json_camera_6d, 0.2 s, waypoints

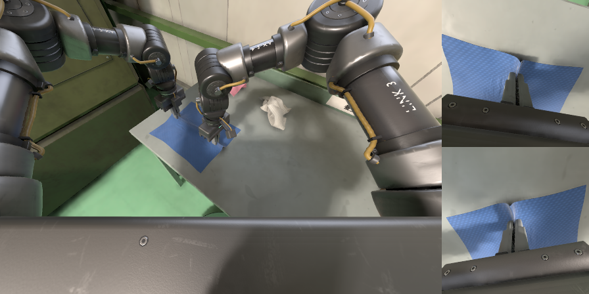R -21 -24 582, 0 53 85, -63 66 -41, 2. L -197 -143 658, 0 53 85, 63 -66 41, 2. Base. Head 0 58. Camera 514, 0 -53 -85
{"right": {"position": [-0.021, -0.024, 0.582], "rotation": [0.777, 0.536, -0.331, -0.630, 0.658, -0.413], "gripper": 0.002}, "left": {"position": [-0.197, -0.143, 0.658], "rotation": [-0.780, -0.532, 0.330, 0.626, -0.663, 0.412], "gripper": 0.002}, "base": [0.000, 0.000, 0.000], "head": [0.001, 1.012]}

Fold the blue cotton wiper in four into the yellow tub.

{"right": {"position": [-0.021, -0.037, 0.560], "rotation": [0.777, 0.535, -0.332, -0.630, 0.658, -0.412], "gripper": 0.000}, "left": {"position": [-0.196, -0.156, 0.636], "rotation": [-0.780, -0.533, 0.329, 0.626, -0.662, 0.412], "gripper": 0.004}, "base": [0.000, 0.000, 0.000], "head": [0.000, 1.012]}
